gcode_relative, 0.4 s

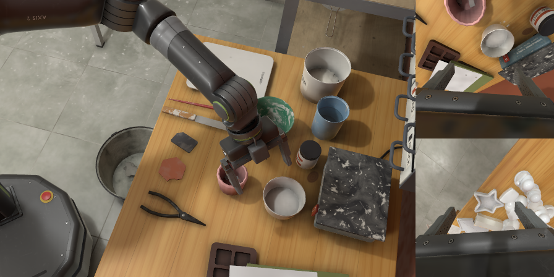R 608 110 200, 0 0 -100, 0 100 0, 110. L 447 692 166, 42 15 -90, 0 99 16, 110. Camera 744 390 1038, -43 24 -87, 48 88 1

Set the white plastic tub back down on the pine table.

M2
